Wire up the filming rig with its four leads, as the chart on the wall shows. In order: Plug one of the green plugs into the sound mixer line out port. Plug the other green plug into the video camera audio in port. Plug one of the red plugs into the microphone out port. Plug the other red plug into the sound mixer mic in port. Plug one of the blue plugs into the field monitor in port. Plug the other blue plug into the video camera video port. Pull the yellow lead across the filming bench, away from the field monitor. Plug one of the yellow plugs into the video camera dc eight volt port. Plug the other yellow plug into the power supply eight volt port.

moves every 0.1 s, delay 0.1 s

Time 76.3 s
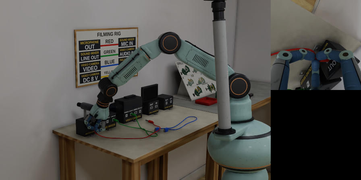C512 R452632665470592527434460564004t500490633i509503633m491504633e541523659

R492499509m505504498
R491499509i494510499
Ri494511500m505506499
Rt500501502i495512500m505507499
Ri495513500
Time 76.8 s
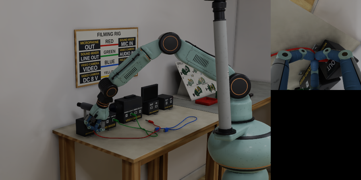C512 R452632665469591527435458563004t500489633i509501632m490502632e541524659

Rt500501501m506508499
R493499508t500495501i500517500m500512499
R498500502t500492501i502519500m498514499
R504500497t500492501i503520500m498515499
R506500496i502518501m498512501
R506497496t500500499i502514501m498508501
R505491497i501511501m499506501
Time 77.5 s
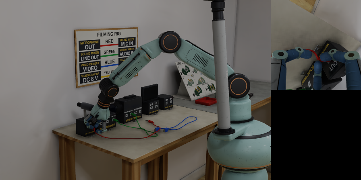C512 R454632664469591527435459564022t500481634i513514631m488514631e542522659

R505485496i502496501m498495501
R507478494i502488501m499492501
R509474494t500498500i503489501m496493501
R512482501i502493501
R516495511m498499500
